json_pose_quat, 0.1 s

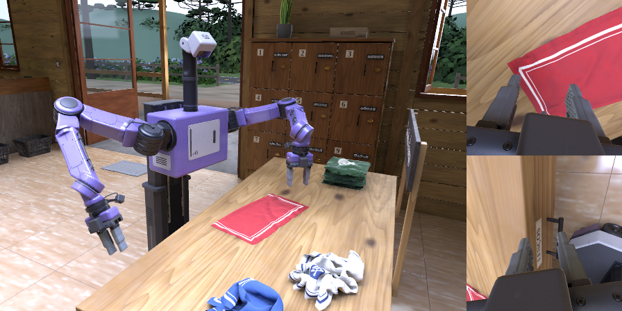R 219 -507 840, 43 11 -90, -83 -34 -44, 33. L 500 148 933, 0 0 -100, -64 -77 0, 60. Base. Camera 1024 -1006 1414, -57 77 -29, 80 60 2
{"right": {"position": [0.219, -0.507, 0.840], "rotation": [0.169, -0.806, 0.548, -0.150], "gripper": 0.033}, "left": {"position": [0.500, 0.148, 0.933], "rotation": [0.001, -0.940, 0.342, 0.000], "gripper": 0.060}, "base": [0.000, 0.000, 0.000]}

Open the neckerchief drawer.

{"right": {"position": [0.203, -0.501, 0.811], "rotation": [0.214, -0.770, 0.569, -0.193]}, "left": {"position": [0.500, 0.148, 0.932]}}
